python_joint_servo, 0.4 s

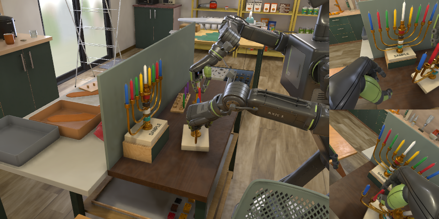R joints 107 -1 -91 83 -109 78 -88, 501 152 1124, -1 20 -98, 100 0 -1, 1, tips 15 34 124, 16 56 125, 7 45 62, -10 43 56, -22 42 51. L joints 77 76 -70 94 110 -56 13, 504 328 1071, -9 -50 -86, -99 17 0, 20, tips 15 -23 124, 15 -71 126, 7 -43 74, -10 -40 66, -22 -39 60. Torso joints 454. Base. Camera 570 1166 1542, 6 -89 -45, -100 -6 0
right.servo_j([1.864, -0.018, -1.587, 1.442, -1.908, 1.355, -1.542])
right.gripper.move(0.001)
right.move_thumb(0.015, 0.034, 0.124)
right.move_index(0.016, 0.056, 0.125)
right.move_middle(0.007, 0.045, 0.062)
right.move_ring(-0.010, 0.043, 0.056)
right.move_little(-0.022, 0.042, 0.051)
left.servo_j([1.337, 1.323, -1.215, 1.646, 1.912, -0.984, 0.223])
left.gripper.move(0.020)
left.move_thumb(0.015, -0.023, 0.124)
left.move_index(0.015, -0.071, 0.126)
left.move_middle(0.007, -0.043, 0.074)
left.move_ring(-0.010, -0.040, 0.066)
left.move_little(-0.022, -0.039, 0.060)
torso.move(0.454)
base.move(0.000, 0.000, 0.000)

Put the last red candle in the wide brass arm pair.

right.servo_j([1.863, -0.013, -1.587, 1.447, -1.908, 1.354, -1.542])
right.gripper.move(0.000)
right.move_thumb(0.017, 0.044, 0.121)
right.move_index(0.018, 0.046, 0.122)
right.move_ring(-0.010, 0.042, 0.056)
left.servo_j([1.337, 1.322, -1.215, 1.646, 1.911, -0.984, 0.224])
left.gripper.move(0.019)
left.move_index(0.015, -0.071, 0.125)
left.move_middle(0.007, -0.044, 0.074)
left.move_ring(-0.010, -0.040, 0.065)
left.move_little(-0.021, -0.039, 0.060)
